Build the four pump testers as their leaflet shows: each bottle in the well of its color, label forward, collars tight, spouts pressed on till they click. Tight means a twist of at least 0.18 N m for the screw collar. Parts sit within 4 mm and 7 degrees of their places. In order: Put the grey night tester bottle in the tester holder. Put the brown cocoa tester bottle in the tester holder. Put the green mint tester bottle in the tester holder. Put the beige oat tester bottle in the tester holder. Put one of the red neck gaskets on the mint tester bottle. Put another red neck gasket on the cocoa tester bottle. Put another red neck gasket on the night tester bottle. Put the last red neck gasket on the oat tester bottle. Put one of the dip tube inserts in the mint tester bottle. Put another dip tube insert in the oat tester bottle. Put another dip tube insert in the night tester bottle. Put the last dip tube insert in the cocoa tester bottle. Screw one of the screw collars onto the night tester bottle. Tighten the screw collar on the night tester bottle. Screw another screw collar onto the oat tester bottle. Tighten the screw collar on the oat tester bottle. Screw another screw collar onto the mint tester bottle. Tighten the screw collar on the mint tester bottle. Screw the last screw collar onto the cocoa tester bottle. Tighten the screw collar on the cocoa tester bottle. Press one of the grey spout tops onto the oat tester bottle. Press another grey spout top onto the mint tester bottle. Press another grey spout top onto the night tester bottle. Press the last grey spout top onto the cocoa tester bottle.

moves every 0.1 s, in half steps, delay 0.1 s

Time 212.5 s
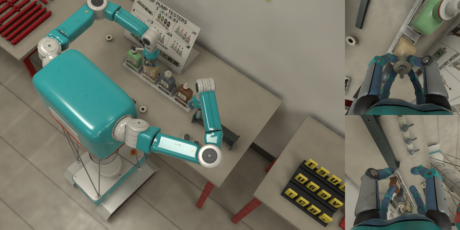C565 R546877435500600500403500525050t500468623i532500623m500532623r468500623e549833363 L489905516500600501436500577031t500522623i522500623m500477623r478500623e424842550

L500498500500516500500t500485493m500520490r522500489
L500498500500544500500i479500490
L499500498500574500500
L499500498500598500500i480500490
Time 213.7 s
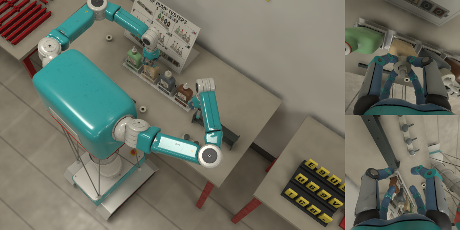C565 R546877435500600500403500525050t500468623i532500623m500532623r468500623e549833363 L489905516501600500597499525029t500521623i521500622m500478622r479500623e424844550

L499498498500620500500
L499500498500618500500
L497500499500618500500
L497498499500618500500
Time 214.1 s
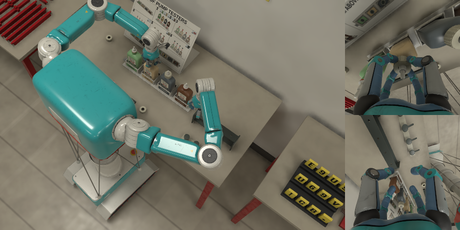C565 R545877435500600500403500525050t500468623i532500623m500532623r468500623e549833363 L489905516501600500587500450029t500521623i521500622m500478622r479500623e424844550

L500498500500618500500
L500498500500618500500
L499498498501618502500
L499498498501618502500
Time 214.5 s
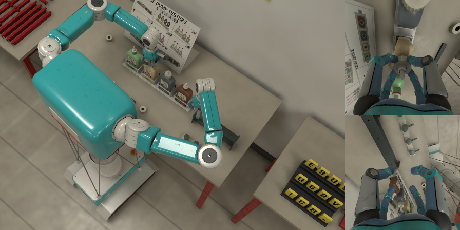C565 R545877435500600500403500525050t500468623i532500623m500532623r468500623e549833363 L489905516501600500518500402029t500521623i521500622m500478622r479500623e424844550

L499498498500618500500
L499500498498618501500
L500500500500618500500
L499498498500618500500
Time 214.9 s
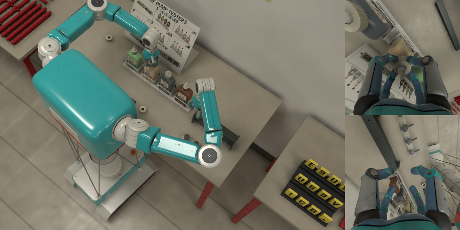C565 R545877435500600500403500525050t500468623i532500623m500532623r468500623e549833363 L489906516500600501428501431029t500521623i521500622m500478622r479500623e424844550

L499498498500618500500
L499500498500618500500
L499500498500608500500
L499498498500590500500
